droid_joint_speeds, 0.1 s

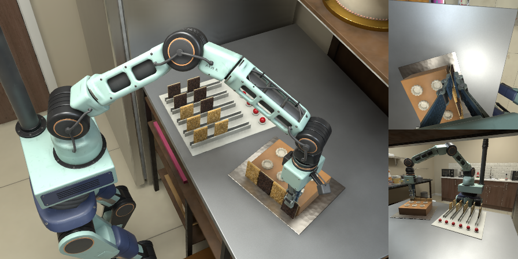R joints 16 53 -38 72 33 65 15, 519 -366 92, 1 0 -100, -95 -32 -1, 7. Torso joints 387. Base. Camera 6 -821 1140, 27 58 -77, 91 -42 1

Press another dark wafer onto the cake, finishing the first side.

[-0.02, 0.05, 0.01, -0.08, 0.00, 0.02, 0.07, 0.94, 0.000, 0.000, 0.000, 0.00]
